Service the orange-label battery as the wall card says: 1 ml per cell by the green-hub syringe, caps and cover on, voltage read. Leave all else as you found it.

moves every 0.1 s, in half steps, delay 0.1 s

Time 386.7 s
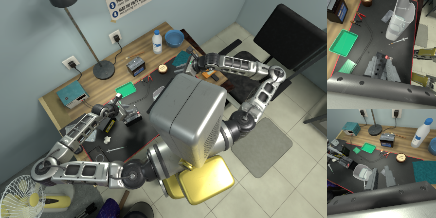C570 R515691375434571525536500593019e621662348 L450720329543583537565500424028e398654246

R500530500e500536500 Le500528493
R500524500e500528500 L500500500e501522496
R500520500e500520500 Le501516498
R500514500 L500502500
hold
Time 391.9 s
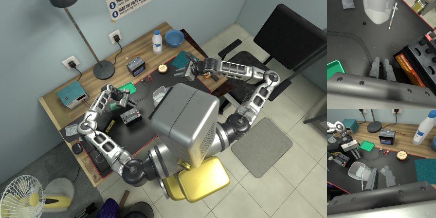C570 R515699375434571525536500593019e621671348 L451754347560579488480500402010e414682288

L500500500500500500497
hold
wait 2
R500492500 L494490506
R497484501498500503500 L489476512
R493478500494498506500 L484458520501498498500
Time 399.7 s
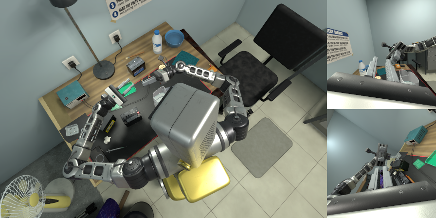C570 R470690352411506456472570566010e588698356 L457686354573481566568536436024e402692247

R455530448535496487500 L438514502467488514500
R454530450535494487500 L436512502467488514500
R455532453534494485500 L437510501467488514500
R458536452534496485500 L437510501467488514504
R463542458535496487500 L435510500467488514500
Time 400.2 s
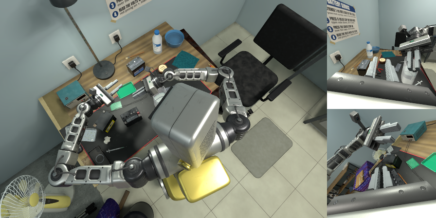C570 R458698338415531457475548584010e576685362 L440690354565513575571524434023e399677242

R467548463535496487500 L435510500467488514500
R471556471534496485500 L436512498465488513500
R475564473534496485500 L438514499465488513500
R478568475535496487500 L447522500467488514500
R480566477534494489500 L457532500467486514500
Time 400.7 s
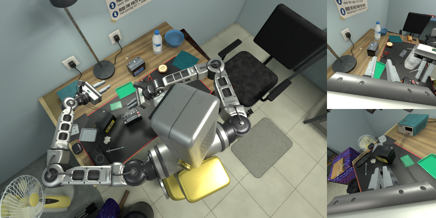C570 R448714328423556470476518595010e561670364 L421694354552547572577512437027e398668242

R483564482528496490500 L467544499467486514500e502480523
R487560487521498490500 L476554500467488514500e501480530
R491548492513498495500 L480560501467488514500
R496532495507500497500 L483560500468488515500
R498516499503500499500 L486556500469490513500
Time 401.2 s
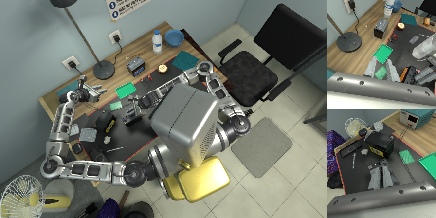C570 R445729324428566479473501596010e548671360 L413706354538571560582504443027e398664249

L487550498473490511500
L490536500480492508500
L493522500488496507500
L497510501495498504500
hold
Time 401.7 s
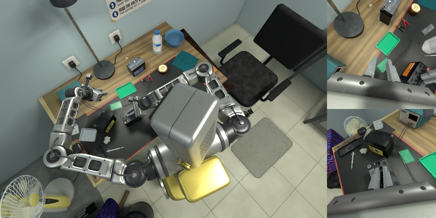C570 R445731324428567480473500596010e548672360 L410717354526585545586500450027e399662257

hold
R498504503
R497510505
R498512503
R497508501
R496504499502500497500
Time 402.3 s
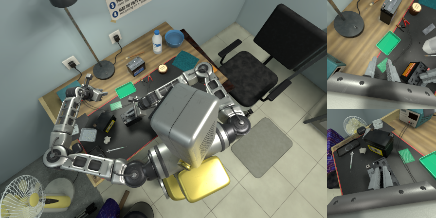C570 R444733324428567480473500596010e548673360 L410718354526586545587500450027e399662258

R494502498503500492500
R494502498504500483500e471468490
R496504499507500476500
R498506499508500474500
R501508498507500476500
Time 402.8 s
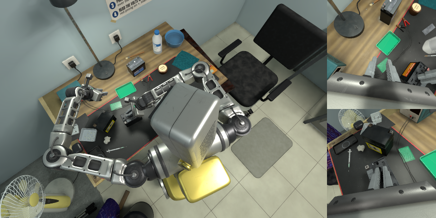C570 R443733324436575483473500596010e541668357 L410718354526585545587500450027e399662258

R503506499503500485500
hold
hold
R502502501501500498505
R500500500
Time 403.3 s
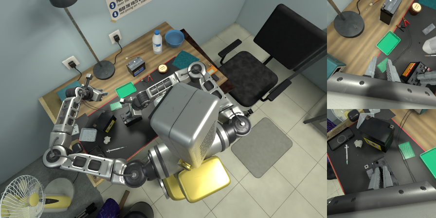C570 R443734324445582485473500596010e537665355 L410718354526585545587500450027e399662258

hold
hold
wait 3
R501500498
R501498498
R501498498
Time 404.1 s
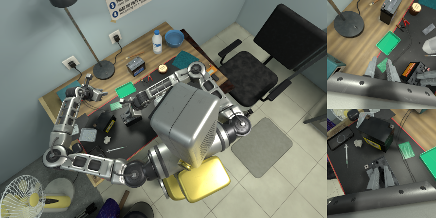C570 R443734324446583485473499596015e537665355 L410718354526585545587500450027e399662258

R501498498
hold
R500498500
hold
hold
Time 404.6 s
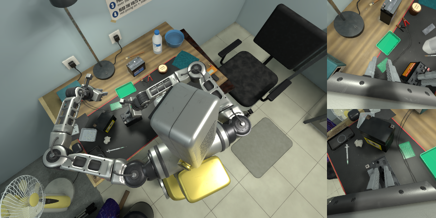C570 R443733323446583485473499596015e537665355 L410718354526585545587500450027e399662258

hold
R500498500
R500494500500500500513
R500492500
R499492502
hold
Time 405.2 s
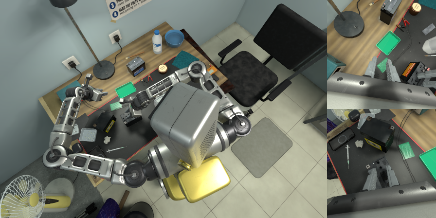C570 R443732323446583485473499596028e537664355 L410718354526585545587500450027e399662258

hold
hold
R505502496
R507506493
R506508492
R502508494
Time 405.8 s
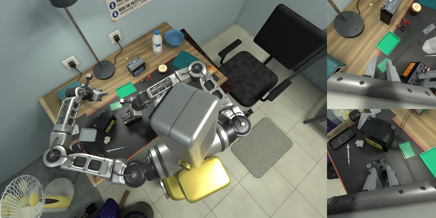C570 R444732323446583485473499596028e538664355 L410718354526585545587500450027e399662258

R500504493497500501500
R500502493
R500500493
R500500493
R499500494
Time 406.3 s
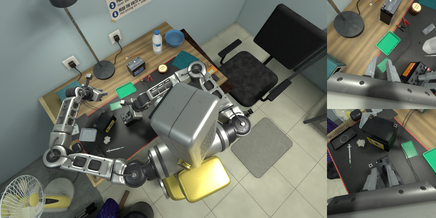C570 R444733321445582484473501596028e537664355 L410718354526585545587500450027e399662258

R497500493
R498496496
R500492500
R500492514e500490500
R497494527
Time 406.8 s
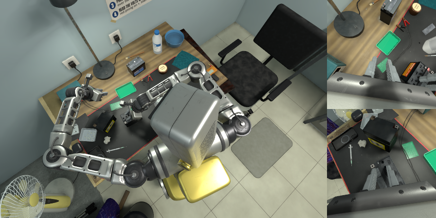C570 R444732320445582484473501596028e537664355 L410718354526585545587500450027e399662258

R495496521
hold
hold
hold
R500500500500500500472
R500502500
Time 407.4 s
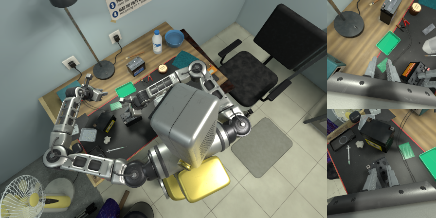C570 R443731323445582484473501596028e537663355 L410718354526585545587500450027e399662257

R499504502
R499508502
R498514503
R499518504503500499500
R501520503
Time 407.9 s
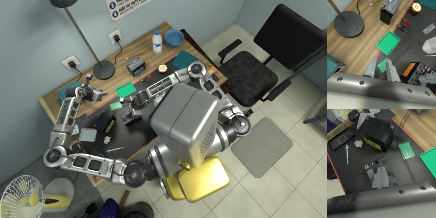C570 R443733324445582484473500596000e537664355 L410718354526585545587500450027e399662257

R501526503
R501526503
R501524503
R501512503
R501498503
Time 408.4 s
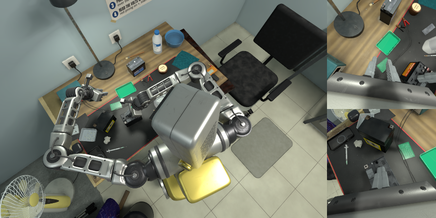C570 R443734324444582485473499596000e537665355 L410718353526585545587500450027e399662258

R499484502
R499474502
R500480500500500500500
R500492500
hold
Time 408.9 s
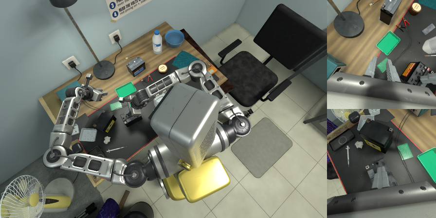C570 R443730324446583485473500596000e537663355 L410718354526585545587500450027e399662258

hold
R502488501499500502500 L505502503
R505474503495500504500 L512506508
R512458511490502508500 L520510513
R518446517483502510500 L525512520498500499497
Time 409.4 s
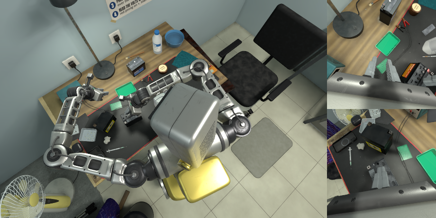C570 R443726325444581483474502596000e539662356 L412719355526585545587500450027e399662258

R525438524477502516500 L535516526
R530436530472502520500 L544518532
R534436532469504520500 L549522535
R534436532468504522500 L551522539
R534436532468502522500 L552524540
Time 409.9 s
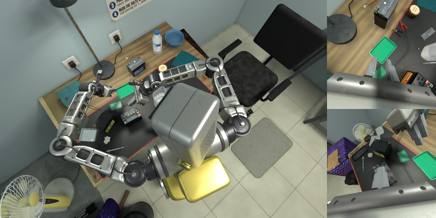C570 R451709332431565468475521595000e557666363 L422723363526586544587499450024e401663267

R535436533468502522510 L552524540e520502549
R536442536468502522507 L552522540e522500549
R541450540469502520500 L552522540500500500497e526502551
R545460545469504520500 L552524540
R550466548468504522508 L552522540
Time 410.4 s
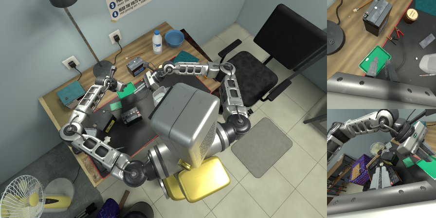C570 R461693343420538454471542586004e576678364 L437730374526586544587499450021e407664280

R553474550468502522500 L554522539
R555478551468502522503 L554522539
R553478553468504522500 L552522540
R553476553470504523504 L552524540
R553476553470502523500 L552524540
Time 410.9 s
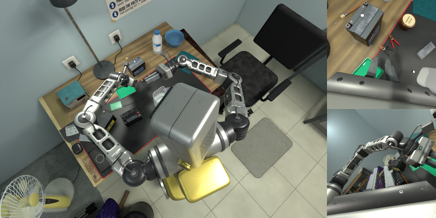C570 R476686357413506450463559572019e589693358 L451736385526586544586499450021e416668294

R555478554468502522500 L549526538
R555476554469504520500 L544528532502500501500
R555472551469504520500 L535526526
R546470546472502520500 L525526520
R539472539476502518500 L519522515
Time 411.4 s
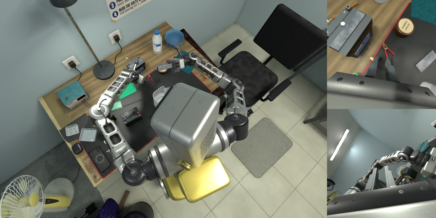C570 R490680370413478455453568556019e595701353 L462743394526586544586500450021e427673304

R527478528481502514500 L512518508
R519486518487502508500 L505514503
R509492508495500504500
hold
hold
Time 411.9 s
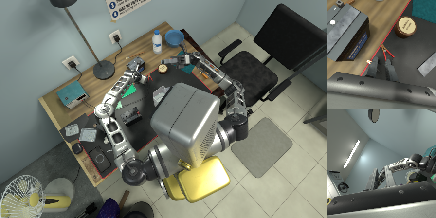C570 R497675377416463461447571547019e596704351 L465747396526586545586500450021e431676306

hold
L499502502500500500497
L501506503500500500496
L499510504
L500512507
L500516507
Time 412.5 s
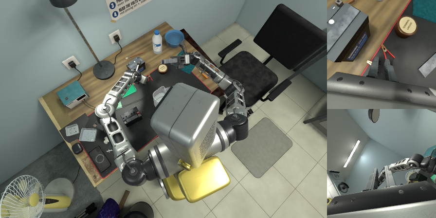C570 R497675377416463460447571547019e596704351 L465748396526586545586500450017e432677306

L501518506
L499518504
L499514504
L502514501
L500512500
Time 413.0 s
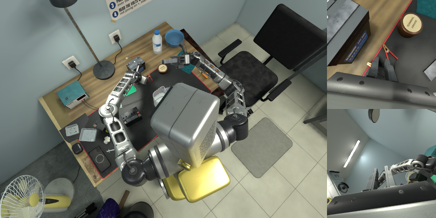C570 R496675377416463460447571547019e596704351 L465752398526586545586500450017e435681308

L498508499
L500504500
hold
hold
L498500499500500500497
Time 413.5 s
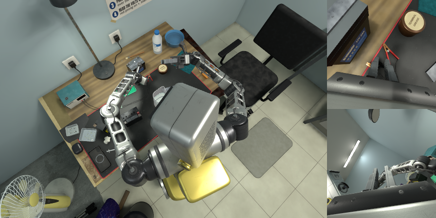C570 R497675377416463460447571547019e596704351 L465755398526586545586500450017e436682308

L498500499500500500496
L500500500500500500497
hold
L500500500500500500497
hold
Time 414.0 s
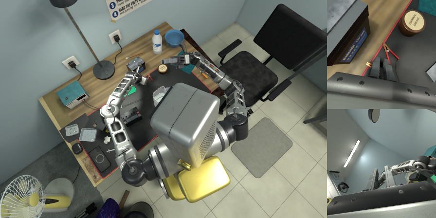C570 R497675377416463460447571547019e596704351 L465755398526586545586500450011e435682308

hold
hold
R500498500 L500488500500500500497
R498496499 L500472500
R498494499 L499452502504502498500
R497494501 L501438503509506497500
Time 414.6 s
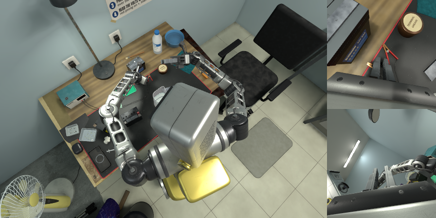C570 R496675377416463460447571547019e596703351 L465752398526586545586500450009e434680307

R497496501 L501426503519508493500
R497496498 L502422501523508491500
R495496497 L500422500527510489500
R495498497 L501424503532512488500
R495500497e501496503 L501426503533512486500e461498464
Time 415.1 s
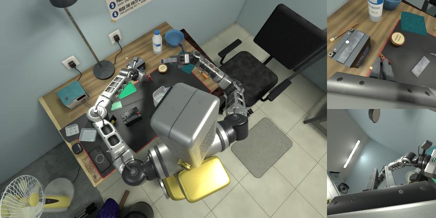C570 R496673377416463460447571547019e596703351 L465734398533577555583503445009e424673301

R493500496e501496503 L500426500531512487500
R492500494 L500424500531512487500
R490500493497500501500 L501426498532512488500
R490500493 L501426498533512486500
R490500493500500500500 L502428497533514486500
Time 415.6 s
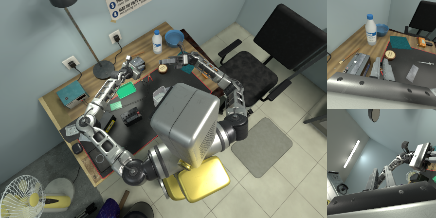C570 R494673375416462461447571546019e595703352 L465712399549550571577513438009e415675292

R488500489 L505440486532514488500
R488500489 L511452473532512488500
R488502489 L519470457531512487500
R488502489 L525484445531512487500
R488502489 L528494437533512486500
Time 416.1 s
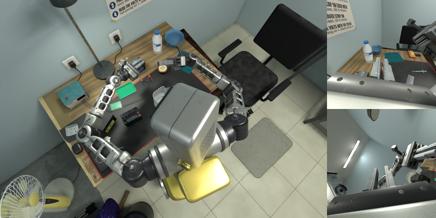C570 R491673373416462461447571546019e594704351 L467697394561524576572523435009e412689283

R488504489 L528496434533512486500
R488506489 L526490436532512488500
R490504491 L526478440532512488500
R491502492 L524464446533512486500
R491502492 L522454452533512486500
